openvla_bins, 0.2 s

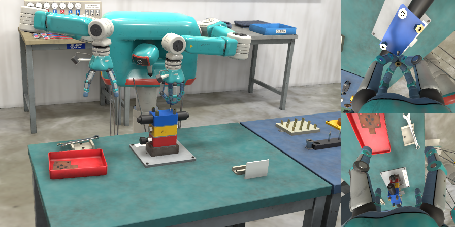R -245 -84 1568, -5 94 34, 60 -24 77, 126, tips 0 -73 123, 73 0 123, 0 73 123, -73 0 123. L 5 -46 1640, -3 94 35, -98 5 -21, 8, tips 0 11 122, 11 0 123, 0 -10 123, -11 0 123. Base. Camera 707, 5 -94 -34

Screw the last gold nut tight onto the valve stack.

128 128 128 128 128 128 255 128 128 128 128 128 128 128 128 128 128 128 128 126 134 127 128 128 128 0 128 128 128 128 128 128 128 128 128 128 128 128 128 128 128
